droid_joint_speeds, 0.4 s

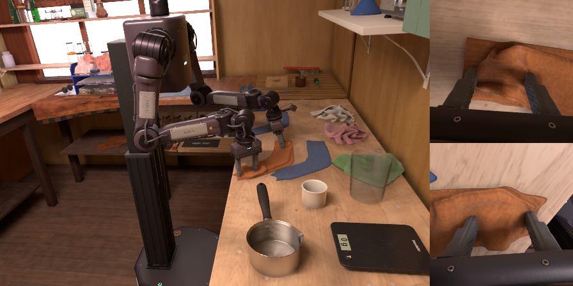R joints -14 7 -16 113 23 -97 52, 366 -181 896, 1 0 -100, -85 -53 -1, 60. L joints 10 2 -27 88 0 -83 28, 515 64 898, 26 -1 -97, 0 -100 1, 60. Torso joints 874. Base. Camera 414 -1257 1514, -14 90 -42, 99 12 -7

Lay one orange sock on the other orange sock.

[0.00, 0.00, 0.00, 0.00, 0.00, 0.00, 0.00, 0.45, 0.00, 0.02, -0.01, 0.06, 0.00, -0.05, 0.00, 0.41, 0.000, 0.000, 0.000, 0.000]
